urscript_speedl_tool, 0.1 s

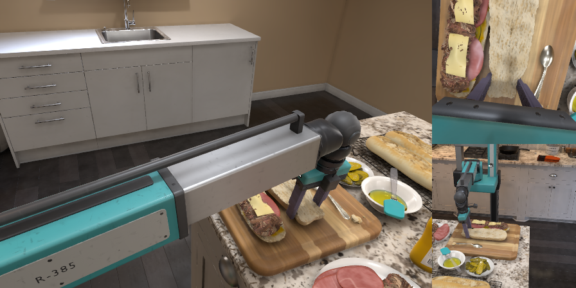R 252 561 598, -7 99 15, 92 0 40, 66. Camera 1523, 2 53 85, 100 -4 0

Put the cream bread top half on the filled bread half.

speedl(in_tool([0.025, -0.001, -0.141, -0.07, -0.24, -0.01]), a=5)
rq_move(128)
